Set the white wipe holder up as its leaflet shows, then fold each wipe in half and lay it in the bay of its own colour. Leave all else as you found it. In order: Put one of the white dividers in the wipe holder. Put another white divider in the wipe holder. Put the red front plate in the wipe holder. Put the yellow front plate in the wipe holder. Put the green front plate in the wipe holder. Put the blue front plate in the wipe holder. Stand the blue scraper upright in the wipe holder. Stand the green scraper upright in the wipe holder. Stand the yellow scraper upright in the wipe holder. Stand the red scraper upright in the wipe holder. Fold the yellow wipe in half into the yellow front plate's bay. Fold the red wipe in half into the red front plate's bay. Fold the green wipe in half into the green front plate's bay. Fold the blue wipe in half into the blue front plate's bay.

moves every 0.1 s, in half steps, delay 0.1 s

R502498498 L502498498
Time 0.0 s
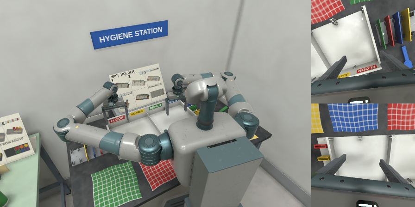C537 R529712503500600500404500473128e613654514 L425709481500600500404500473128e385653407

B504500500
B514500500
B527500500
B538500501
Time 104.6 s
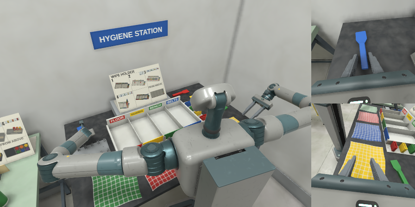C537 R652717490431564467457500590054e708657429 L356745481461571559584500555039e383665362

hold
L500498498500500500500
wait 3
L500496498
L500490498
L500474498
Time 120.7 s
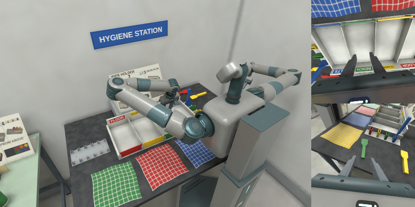C537 R658717567442564449434500575054e727657523 L508705497487596526413501451049e444621445

L394514411480498491503e438546346
L394514411480496491500e452544349
L392514411480496491500e464544351
L392514411480496491500e474544355
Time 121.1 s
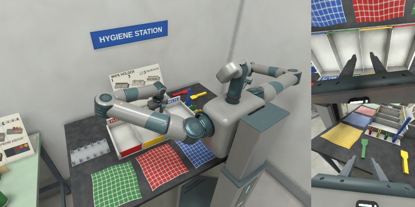C537 R658717567442564449434500575054e727657523 L491707483492599515413501450052e433628420

L394514413482498490500
L400512417482498490500
L412512426484498492500
L434508444488498494500
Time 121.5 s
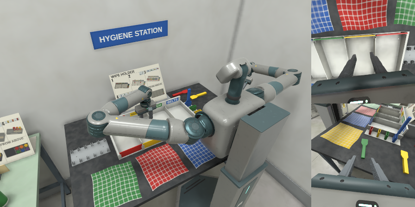C537 R658717567442564449434500575054e727657523 L474710470498600505414501449052e430636397

L459506465492498498500
L480502483
hold
L498498496
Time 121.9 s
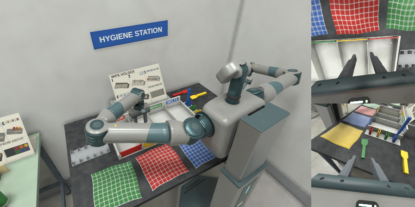C537 R658717567442564449434500575054e727657523 L467711464500600501415501448052e430640388

hold
hold
R498498496
R494502492
R482510482
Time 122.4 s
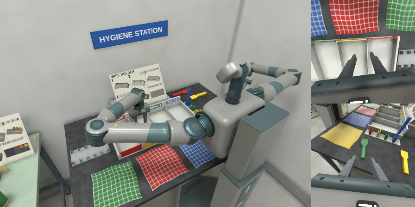C537 R658717567442564449434500575054e727657523 L467711464500600500415500448052e430640388

R469518473500500500497
R457528463
R451532457
R445536453500500500497
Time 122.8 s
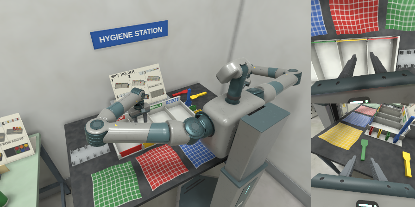C537 R653721562443564449434500575051e728657522 L467711464500600500415500448052e430640388

R443536451500500500495
R443538451
R447538453
R455538461
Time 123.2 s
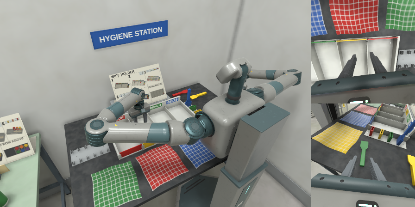C537 R644727555443564449434500575046e728657522 L467711464500600500415500448052e430640388

R463538467
R473536477
R482532482
R490524488
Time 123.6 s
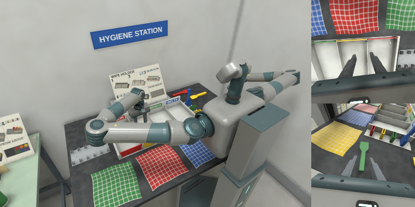C537 R638733550443564449434500575046e727658523 L467711464500600500415500448052e430640388

hold
R498506496
hold
hold
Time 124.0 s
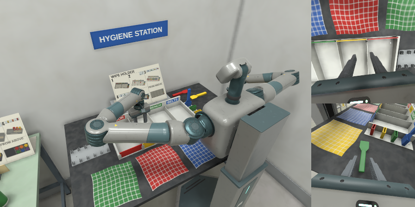C537 R637736550442564449434500575046e727659524 L467711464500600500415500448052e430640388

hold
hold
hold
hold
R498498496
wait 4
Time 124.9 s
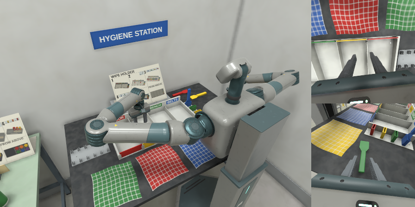C537 R637736549442564449434500575046e727659524 L467711464500600500415500448052e430640388

hold
R500502500
R502510500
R504518502502500500497
R506528504
R508534506
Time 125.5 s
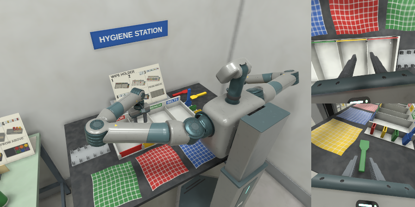C537 R637738550442564449434500575043e726659524 L467711464500600500415500448052e430640388

R508536506
R506532504
R504522502
R502512500
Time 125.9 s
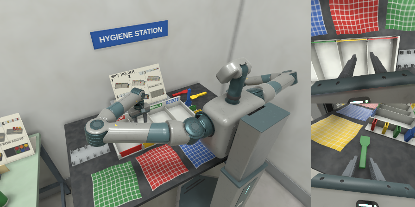C537 R638744551442564450434500575043e725661526 L467711464500600500415500448052e430640388

hold
hold
hold
R500498498500500500460
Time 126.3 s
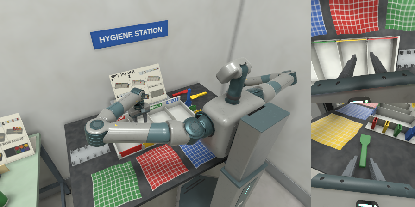C537 R638745551442564450434500575043e725661527 L467711464500600500415500448052e430640388

R500498498500500500460
R500498498500500500474
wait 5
R500496498
R500490498
R500472498
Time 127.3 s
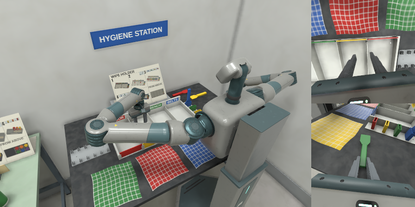C537 R638745551442564450434500575023e725661527 L467711464500600500415500448052e430640388

R500454498
R500436498
R498426498500502498500
R494426500498506492500
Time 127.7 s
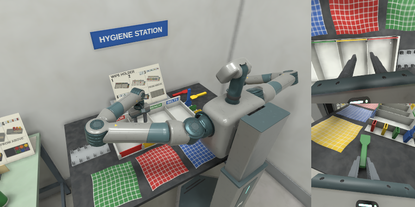C537 R638739551443565450434500575023e726660525 L467711464500600500415500448052e430640388

R486430500496512486500
R476440503493520476500
R468444505493526470500
R464450507493530466500
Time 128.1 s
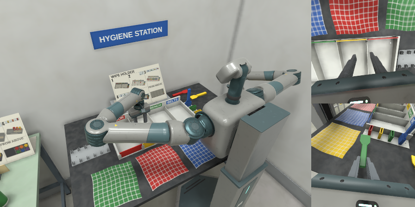C537 R637728551445568452438506579023e728657523 L467711464500600500415500448052e430640388

R464452507493530464500
R464454507493530464500
R464454505491530464500
R464452507491532464500
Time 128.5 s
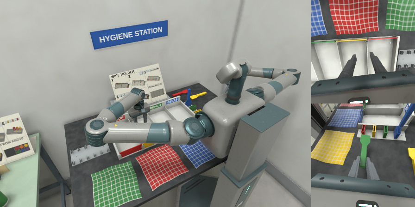C537 R631721553452576457454519587023e726657525 L467711464500600500415500448052e430640388

R466452505491532462500
R464452505493532462500
R464452505493532462500e452504561
R464450505493530462500e446500565
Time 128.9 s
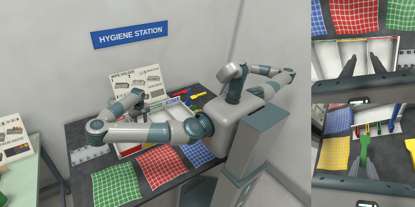C537 R625714554461584461475531592023e721659531 L467711464500600500415500448052e430640388

R466450505491530462500
R468450503493530462500
R466450503493532462500
R466450503493532462500
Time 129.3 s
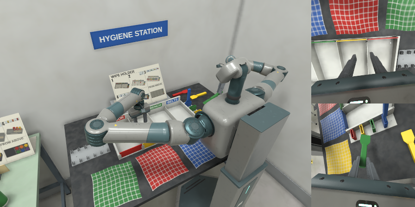C537 R620706555473589463498538593023e713659541 L467711464500600500415500448052e430640388

R462452501491532462500
R456458499491530462500
R448466497491530462500
R440474494493530462500
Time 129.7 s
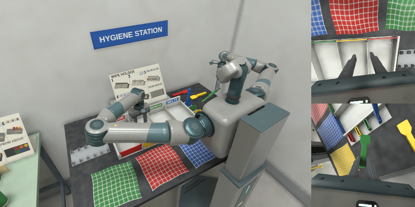C537 R614699556486592463522539589023e701657551 L467711464500600500415500448052e430640388

R434480492493530462500
R428482490493532462500
R426484488493532460500e385466551
R426484488493532460500e387450543
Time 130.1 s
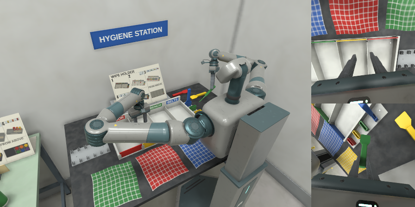C537 R604695555499592460545536582023e684655561 L467711464500600500415500448052e430640388

R426484488493530462500e387438535
R426484488495530464500e391436527
R426484488495530464500e391438521
R426484488493532464500e388438515
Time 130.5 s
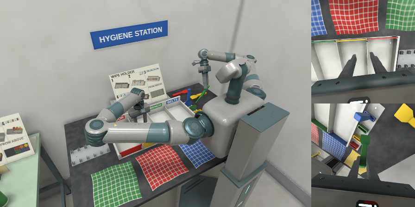C537 R592693553512589455565527571023e666646567 L467711464500600500415500448052e430640388

R426484488493532462500
R426484488493532462500e382456507
R426484488493530462500e382456501
R434490488495526468500e394466499
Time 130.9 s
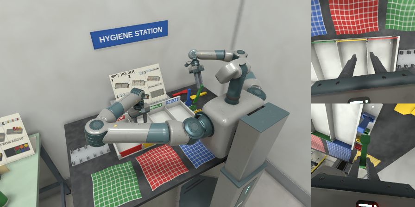C537 R579691551522583449581514557023e648637569 L467711464500600500415500448052e430640387

R446498489495522474500e412482498
R466512493498516482500
R482524496
R494530498
